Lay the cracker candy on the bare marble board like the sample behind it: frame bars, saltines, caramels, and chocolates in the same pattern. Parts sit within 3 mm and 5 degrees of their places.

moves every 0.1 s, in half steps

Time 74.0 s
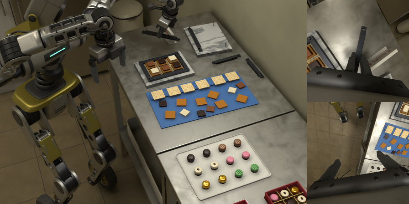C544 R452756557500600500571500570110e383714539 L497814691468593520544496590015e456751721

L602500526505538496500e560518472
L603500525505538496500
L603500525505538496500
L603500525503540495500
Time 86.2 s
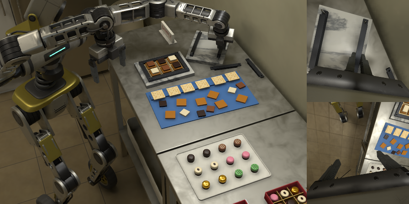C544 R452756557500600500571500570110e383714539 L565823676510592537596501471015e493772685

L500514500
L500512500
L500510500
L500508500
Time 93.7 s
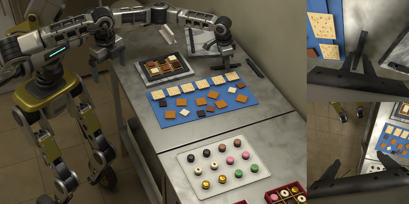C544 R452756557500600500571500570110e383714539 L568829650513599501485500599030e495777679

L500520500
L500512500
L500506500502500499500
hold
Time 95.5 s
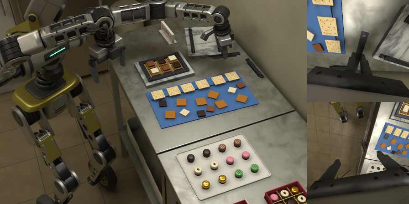C544 R452756556500600500571500570110e383714539 L566818652514599502487500599015e493773684

L443488575498510501500
L439500582500510500500
L441506575500510500500
L456520553498508501500
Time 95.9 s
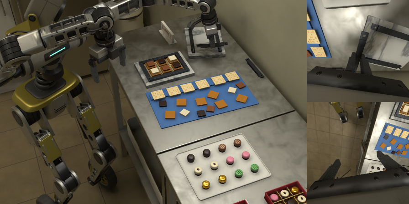C544 R452756557500600500571500570110e383714539 L552815670515599501495500600015e481766704

L475532532
L489526515501502502500
hold
hold
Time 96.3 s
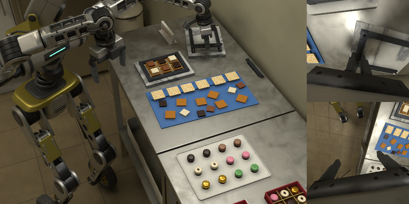C544 R452756557500600500571500570110e383714539 L549820674514599500497500600015e477763708

L500500500
hold
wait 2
L500512500
L499522498
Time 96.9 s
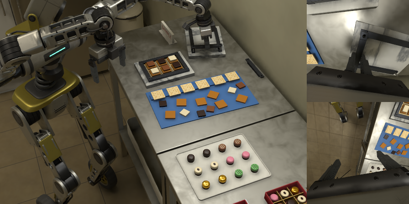C544 R452756557500600500571500570110e383714539 L549822674514599500497500600015e477763708

L499522498
L500516497
L502512499
L502510499
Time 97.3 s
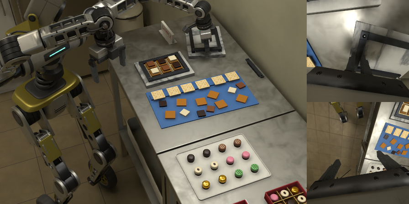C544 R452756557500600500571500570110e383714539 L549825674514599500497500600015e478764708

L500508500
L497508500
L497506500
L500504500
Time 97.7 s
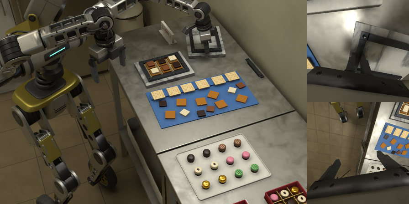C544 R452756557500600500571500570110e383714539 L548827674514599500497500600015e478764708

hold
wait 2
L502502499500500500515
hold
hold
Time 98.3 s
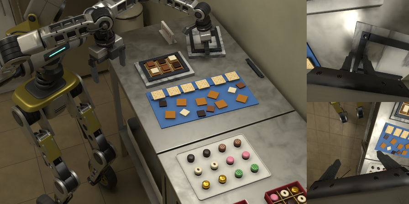C544 R452756557500600500571500570110e383714539 L549827674514599500497500600029e478764707

hold
L500490503
L500468503
L500442500
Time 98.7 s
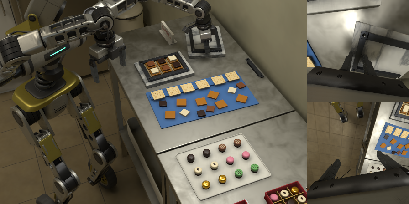C544 R452756557500600500571500570110e383714539 L549823674514599500497500600030e478763708

L500424500
L500424500
L500436500
L500456500
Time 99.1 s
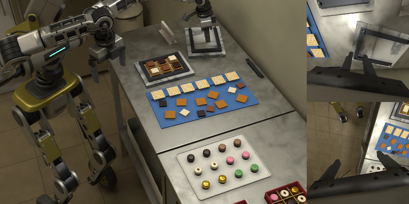C544 R452756557500600500571500570110e383714539 L549808674514599500497500600030e478763708

hold
hold
L500500500
L500500500
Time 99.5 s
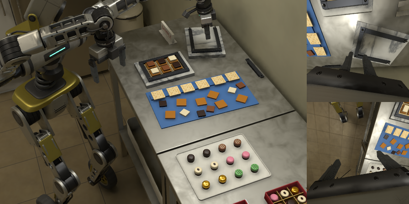C544 R452756557500600500571500570110e383714539 L549805674514599500497500600030e478763707

B500500495
B500500483
B500500466
R499500496 L502500496 B500500451
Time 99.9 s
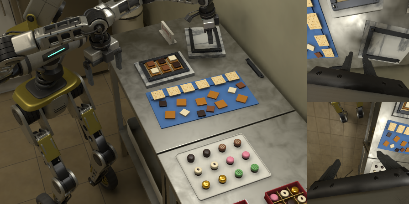C544 R447756551500600500576500565110e378714539 L552805662514599499504500600030e482763702

B500500440
R499500498 L500500497 B500500436
B500500438
B500500446
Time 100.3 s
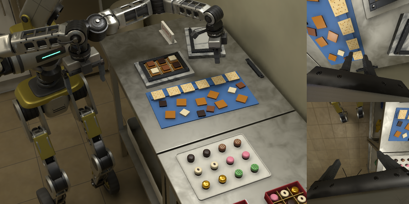C544 R433756540500600500586500551110e362714540 L556805631513599497521500598030e495763680

B500500458
B500500474
R501500502 L500500503 B502500491
R503500503 L501500504 B513500500
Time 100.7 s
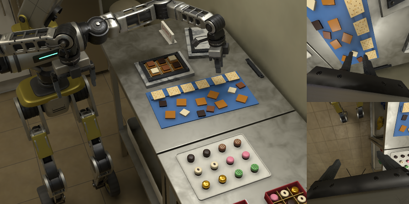C544 R425756536500600500590500543110e355714541 L555805615513599496529500596030e500763669

B528500502
B541500501
B545500500
L500500500 B540500500
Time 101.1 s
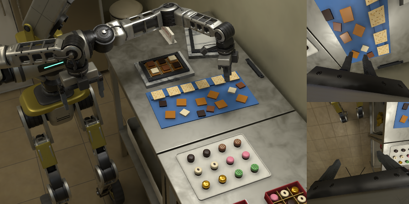C544 R434756519500600500590500544110e362714527 L564806600513599496529500596030e506763656

B526500500
B510500502
B500500513
B497500531
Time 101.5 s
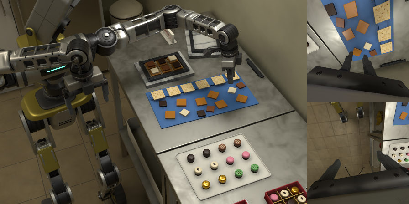C544 R438756517500600500589500546110e366714520 L565805601513599497526500597030e509763651

L501500504 B498500547
R503500500 B500500557
B501500558
B501500552
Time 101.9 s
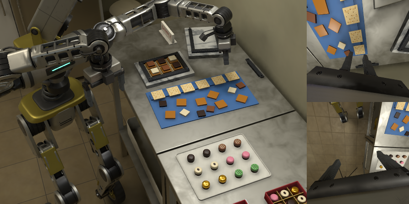C544 R452756527500600500580500561110e380714519 L564805632514599499510500600030e499763671

B500500539
B500500520
L500500497
L500500494
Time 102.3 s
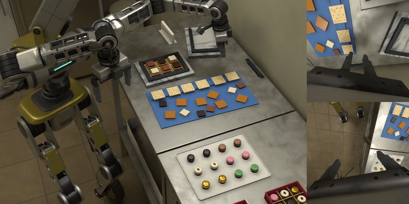C544 R456756531500600500576500565110e387714518 L562805641514599499504500600030e494763679

hold
R500500500
hold
hold
L508502501504508499497
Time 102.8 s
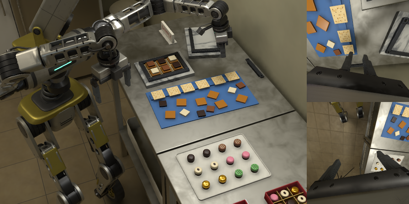C544 R456756531500600500576500565110e386714518 L562805641514599499504500600030e494763679

L517506504508518501500
L524510503513526500500
L530510504514530498500
L531510505514532498500
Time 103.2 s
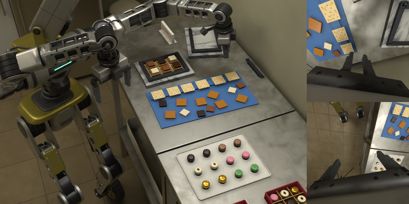C544 R456756531500600500576500565110e386714518 L566807641514599504519493598027e498766674

L532510507516532497500
L534510505517532498500
L532510504517532498500
L532510504516532497500
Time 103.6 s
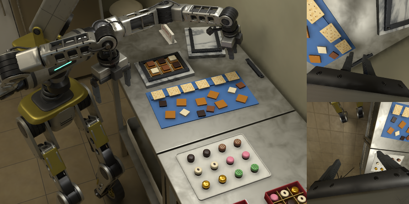C544 R456756531500600500576500565110e386714518 L574809642518598513545480587027e502770668

L534510505515532495500
L534510505513532494500
L534510503513534491500
L534510503513534491500
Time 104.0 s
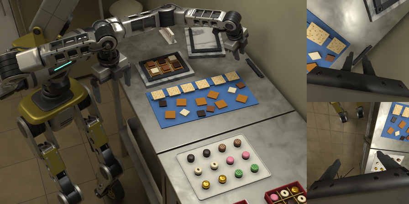C544 R456756531500600500576500565110e386714518 L581811643526595518564469570027e503771665

L535510504512532490500
L537510503512532490500
L535512501512532490500
L534514500512532490500
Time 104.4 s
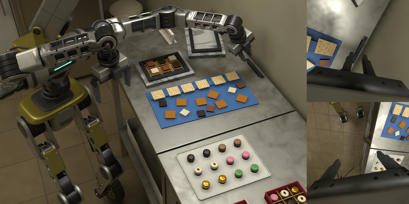C544 R456756531500600500576500565110e386714518 L589814644538591519576458549027e504773664

L531518502512530490500
L525530502509524492500
L518536503506516495500
L508526501
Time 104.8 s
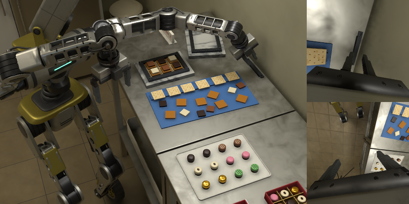C544 R456756531500600500576500565110e386714518 L595819644546587518581451532027e504774664

L503510500500502497500
hold
L500500500
hold
hold
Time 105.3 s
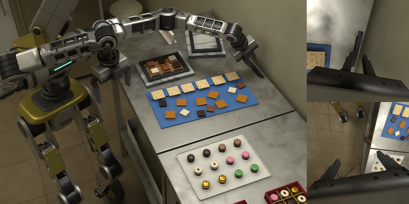C544 R456756531500600500576500565110e386714518 L595821644547586517581450530027e504774664

L500500500498500501473
hold
L500500500500500500500
hold
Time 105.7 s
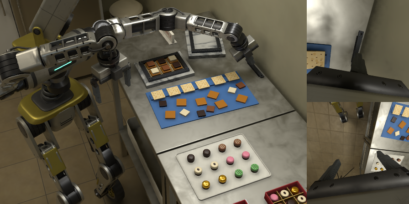C544 R456756531500600500576500565110e386714518 L595821644547587517581450530000e504774664

L505506503
L518520506
L524526506500502500500
L520524504
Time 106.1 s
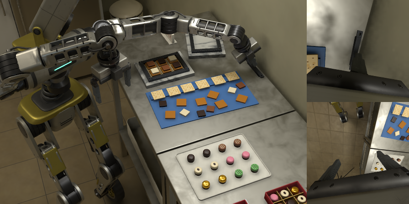C544 R456756531500600500576500565110e386714518 L599826645547587517582450530000e505776661

L512518505
L508514503
L501510502500500503500
L491506502498500504500
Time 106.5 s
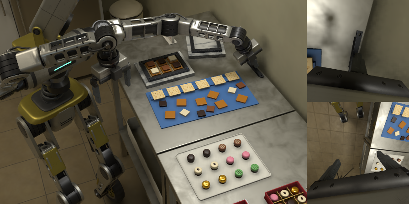C544 R456756531500600500576500565110e386714518 L600828646546587516582451530000e506778658

L480506504497500508500
L468506509496500514500
L459506511494500518500
L454506511493500522500
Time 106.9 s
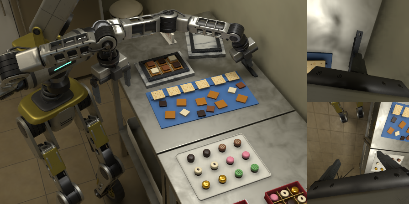C544 R456756531500600500576500565110e386714518 L594828647539591514586459531000e504776662

L454506511491500523500
L457506511493500522500
L462506509494500518500
L473506505496500511500
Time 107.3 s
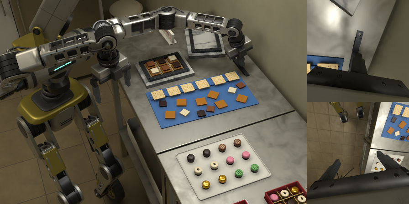C544 R456756531500600500576500565110e386714518 L585828650524597508591474533000e503774666

L483500504498500507500
L491492502
L497486500493500504500
L496488495482502507500
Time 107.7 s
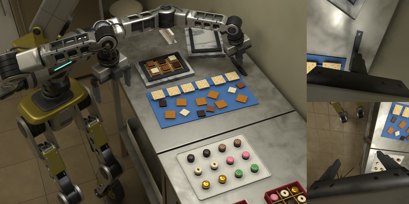C544 R456756531500600500576500565110e386714518 L583827650521597506592478533000e502773667

L495492494475504511500
L493494492469504513500
L495494494468502512500
L496494495474502509500
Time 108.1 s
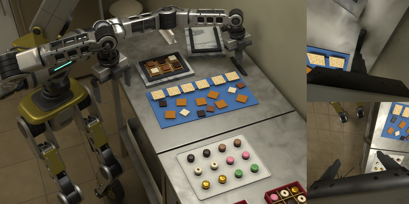C544 R456756531500600500576500565110e386714518 L582825649512598482594495534000e503774665

L496496495482502507500
L499498498491500505500
hold
L500500500500500500500
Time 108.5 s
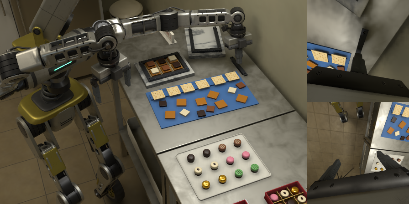C544 R456756531500600500576500565110e386714518 L582825648509597476594500534000e505774662

hold
hold
hold
L500504503500500500530
L500510503500502500500
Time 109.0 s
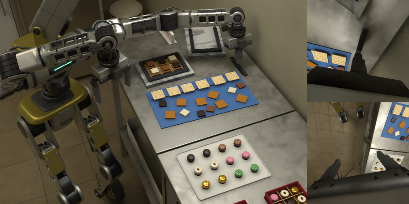C544 R456756531500600500576500565110e386714518 L581825648509597476594500534011e505774662

L500514503
L498516501
L500520500
L500522500
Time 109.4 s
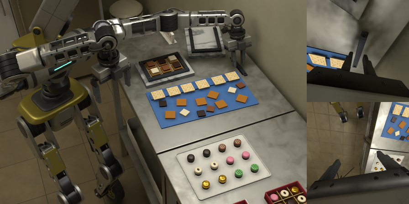C544 R456756531500600500576500565110e386714518 L581828649508597476594500533030e505776662

L500520500
L500512500
L500506500
hold
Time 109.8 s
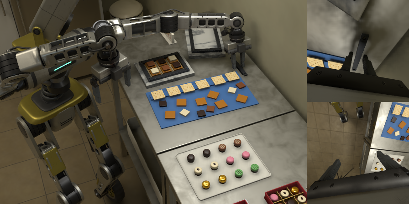C544 R456756531500600500576500565110e386714518 L581831649509597475594500533030e505776662

hold
L500504500500500500470
hold
hold
